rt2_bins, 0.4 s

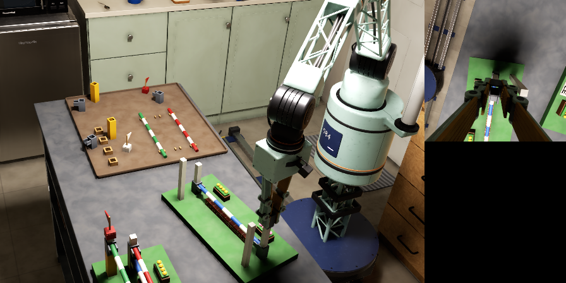R 747 514 177, 0 0 -100, 98 21 0, 23. Base. Camera 1380 1344 1122, -38 -72 -58, -91 41 9

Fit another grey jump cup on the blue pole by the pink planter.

0 128 128 121 128 128 128 235 128 128 128
